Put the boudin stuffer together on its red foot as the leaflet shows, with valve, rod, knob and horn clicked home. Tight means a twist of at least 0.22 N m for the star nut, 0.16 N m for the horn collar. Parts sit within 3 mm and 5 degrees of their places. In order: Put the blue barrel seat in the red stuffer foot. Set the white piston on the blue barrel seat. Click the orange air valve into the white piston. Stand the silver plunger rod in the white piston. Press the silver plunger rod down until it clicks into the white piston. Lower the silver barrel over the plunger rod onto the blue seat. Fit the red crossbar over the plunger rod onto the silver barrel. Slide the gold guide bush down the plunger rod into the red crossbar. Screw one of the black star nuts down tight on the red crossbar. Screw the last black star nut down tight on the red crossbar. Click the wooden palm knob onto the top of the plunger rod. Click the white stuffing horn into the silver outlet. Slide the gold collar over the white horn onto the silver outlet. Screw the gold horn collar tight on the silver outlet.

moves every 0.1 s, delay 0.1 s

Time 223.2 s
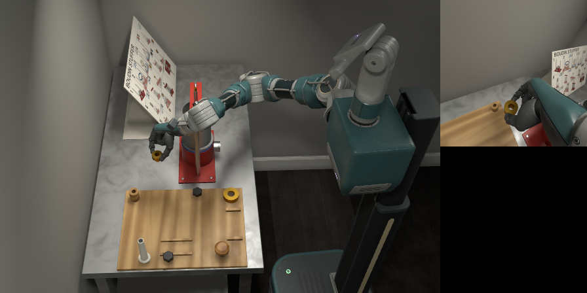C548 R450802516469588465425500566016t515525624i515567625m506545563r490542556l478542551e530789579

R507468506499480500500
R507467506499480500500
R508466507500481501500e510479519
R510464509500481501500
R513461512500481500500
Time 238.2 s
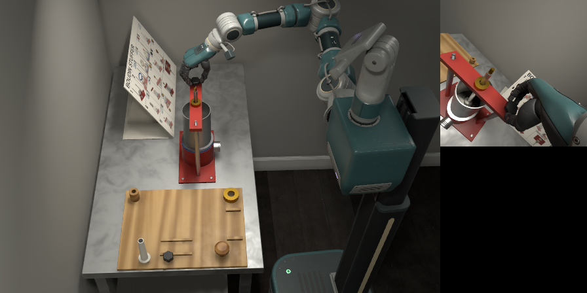C548 R478787581493600502402494481024t516526624i524565625m506564625r490543556l478542551e584743609

Rt499513497
hold
R501501500500500499500t499510498i499496499m500494498
R501500507499500496500t500503499i500499499m500498499
R502499515499500492500t500499500i500501500m500501500
R508499520499501494500t500498500
R517499520t499498500i499498500m500502500
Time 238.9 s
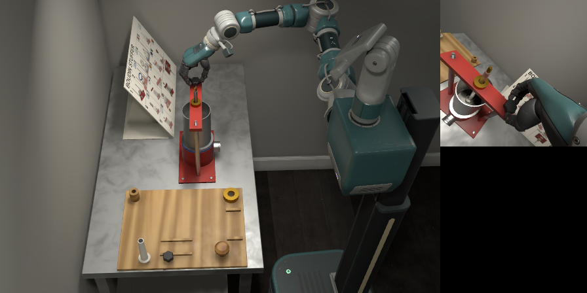C548 R478787584500600500402500480028t516525624i525570626m506565625r490543556l478542551e582744609

R526498510t500497500i499498499m500503500
R529498498t500494500i499498499m500507500r500499501l500499501
R524498485t499490500i500502498m500512500r500500503l501498504
R516499475t499493500i501506499r500499505l500499503
R508500472t499496500i502510500r500499503l501498505
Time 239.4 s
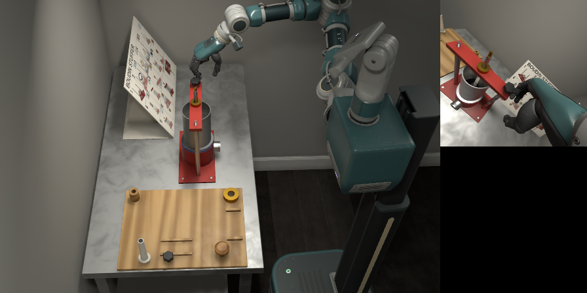C548 R490787587501600500402501482042t516517624i523572624m506576625r490543558l478541553e594736607

R502502474i502510501r500497504l500500503
R493503478i501504500m502508502r500499504l500500503
R484504485i500499500m502511503r500499505l500500502
R480504496m502513503r500500502
R481504507m501515503r500500502
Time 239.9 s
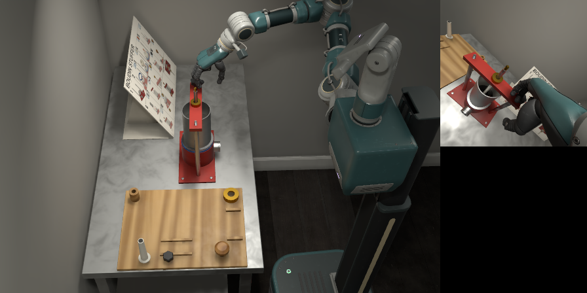C548 R488786576500600500402500481047t515515624i524581625m507573624r490540565l478540558e588739608

R488502515m500512502l501500501
R495500518
R498499516m498500500l501499501
R499498515501500500500i499499500m498495500
R503498516i498495500m499493499
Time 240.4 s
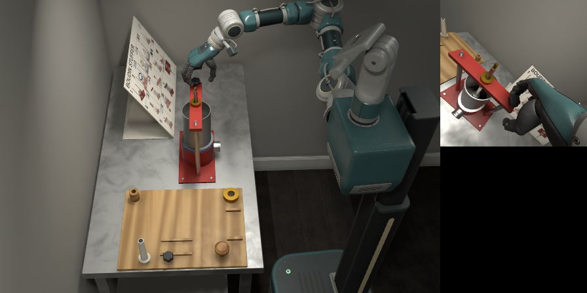C548 R483787583501600499402501481056t515514624i526584625m507587626r490540566l479539559e586741608

R509499516i497492500m499494499
R516499510i497489500m500496499
R522499501i498485500m500498500
R520498488i500483500
R514498476i501484500
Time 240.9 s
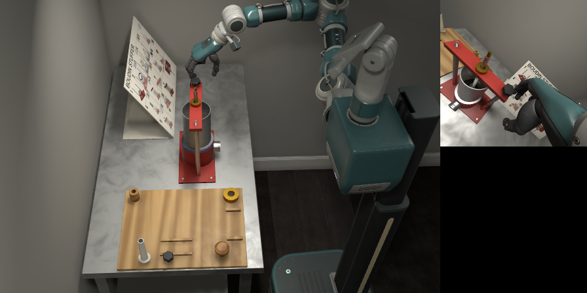C548 R489787589501600500402501482051t515514624i520581625m506580625r490540566l479539560e594735607

R506499471i501494500
R501502474i502502500
R492503478i502507500m502506501
R484504485i502508500m502509502
R480504496m501512502
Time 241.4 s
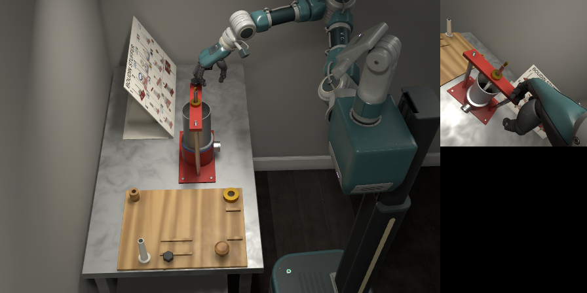C548 R490786577500600500402500481044t515515624i523576625m506571623r490540566l479539560e590737608

R482504507m500513503
R488501515m499510502
R495499518
R498499517m498499500
R499499517m498496499
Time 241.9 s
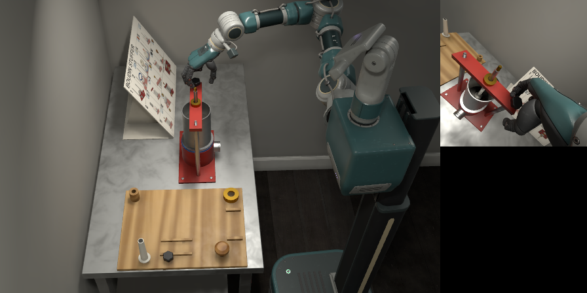C548 R483788581501600500402501480056t515515624i525583625m507588626r490540566l479539560e585740608

R503499517i498495500m499494499
R509499516i497492500m500495499
R517499510i497488500
R522499501i498485500m500498500
R520499488i500483500
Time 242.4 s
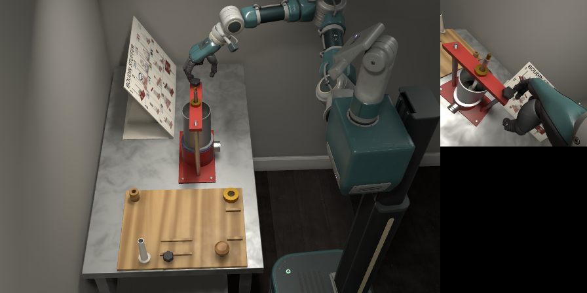C548 R486788589501600500402501481055t515514624i521589625m506581625r490540566l479539560e592736607

R514499476i501485499m500499500
R506500472i501495500e500503501
R501502474i502502500
R492503477i502507501
R484504485i502507500m502509502
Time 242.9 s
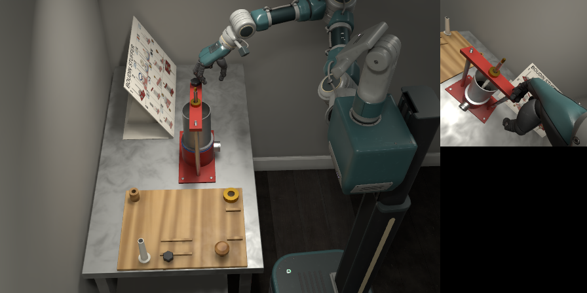C548 R492787579500600500402500482043t515515624i523573625m505572623r490540566l479539560e592736607

R480504497i501505500m502511503
R482504508m501513503
R488502515m500511502
R495500517
R500499511m498500500
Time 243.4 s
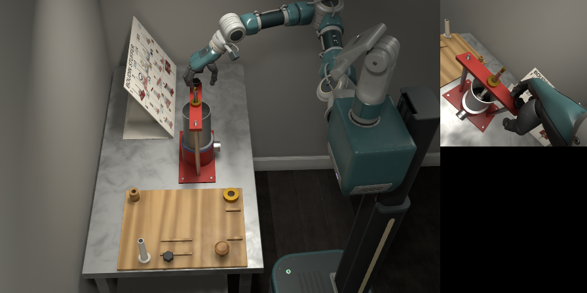C548 R484788580501600500402501480053t515515624i524579625m509587626r490540566l479539560e585740608

Rm497496500
Rm497494499
Ri498495500m498492499
Rm499491499
Ri498494500m499490499
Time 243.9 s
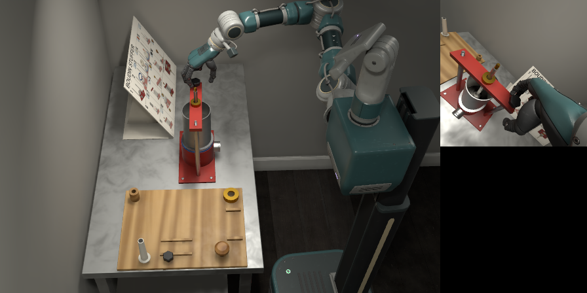C548 R483788581501600500402501480056t515514624i525583625m506587626r490540566l479539560e586740608

Ri498493500m499489498
Ri498492500m499488498
Rm500487498
Ri499491500m500487498
R504499503m500486497
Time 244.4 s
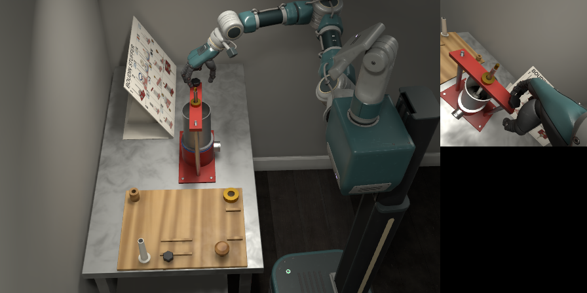C548 R483788581501600500402501480054t515514624i524582626m506585626r490540566l479539560e586740608

R503499507i499491499m500486497
R502499513i498491499m500485497
R505499517i498490499m500486497
R510499518i498488499m500489497
R517500511i499485499m501497499
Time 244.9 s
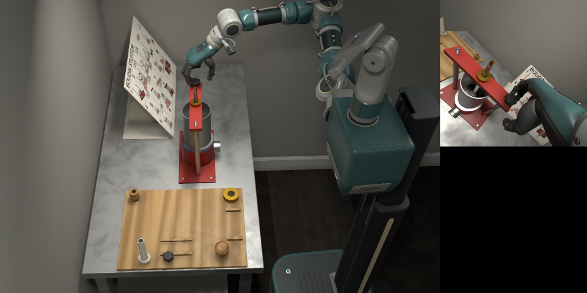C548 R483788586501600500402501480049t515514624i523586626m506571623r490540566l479539560e588739608

R521500503i500482499m501507502
R520499490i501484498m500510502
R513499479i502494499m500508502
R506500477i501506501
R503502475i501510501
